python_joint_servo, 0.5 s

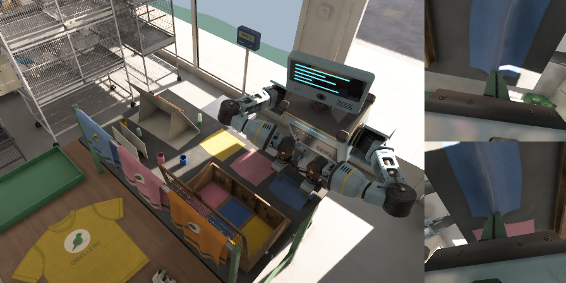R joints 130 16 -99 122 93 -80 18, 351 -16 53, 0 1 -100, 100 -4 0, 3. L joints 133 40 -104 135 91 -80 2, 357 143 52, 0 1 -100, -100 3 0, 2. Torso joints 338. Base. Camera 1252 377 1242, -51 -48 -72, -69 73 0
right.servo_j([2.266, 0.286, -1.728, 2.137, 1.619, -1.395, 0.308])
right.gripper.move(0.003)
left.servo_j([2.317, 0.702, -1.809, 2.352, 1.594, -1.395, 0.029])
left.gripper.move(0.002)
torso.move(0.338)
base.move(0.000, 0.000, 0.000)

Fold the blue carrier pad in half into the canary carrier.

right.servo_j([2.324, 0.297, -1.640, 2.129, 1.726, -1.456, 0.289])
right.gripper.move(0.006)
left.servo_j([2.389, 0.712, -1.723, 2.344, 1.730, -1.456, 0.005])
left.gripper.move(0.000)
torso.move(0.340)
